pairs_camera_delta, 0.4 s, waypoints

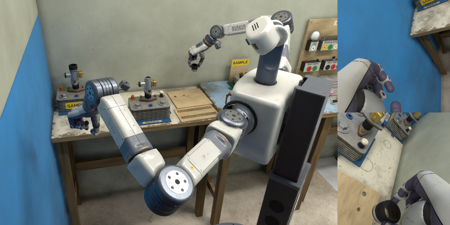R 144 -264 1733, -6 75 66, -99 3 -12, 17, tips 15 24 124, 15 68 125, 6 45 62, -10 42 56, -22 42 51. L -258 66 1009, -3 86 52, 77 35 -53, 7, tips 18 -31 107, 18 -63 108, 6 -43 74, -10 -40 66, -21 -39 60. Base. Camera 879, 3 -86 -52

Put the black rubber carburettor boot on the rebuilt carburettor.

R: position x=-8 y=-19 z=-39 rotation rx=-0.4 ry=-0.6 rz=-0.5 grip=-15 thumb thumb_x=+1 thumb_y=+12 thumb_z=-3 index index_x=+2 index_y=-12 index_z=-3 middle middle_x=+0 middle_y=+0 middle_z=+0 ring ring_x=+0 ring_y=+0 ring_z=+0 little little_x=+0 little_y=+0 little_z=+0 | L: position x=+0 y=+0 z=+0 grip=+1 thumb thumb_x=+1 thumb_y=+0 thumb_z=+0 index index_x=+0 index_y=+1 index_z=+0 middle middle_x=+0 middle_y=+0 middle_z=+0 ring ring_x=-1 ring_y=+0 ring_z=+0 little little_x=+0 little_y=+0 little_z=+0 | base forward=+0 left=+0 turn_left=+0.0
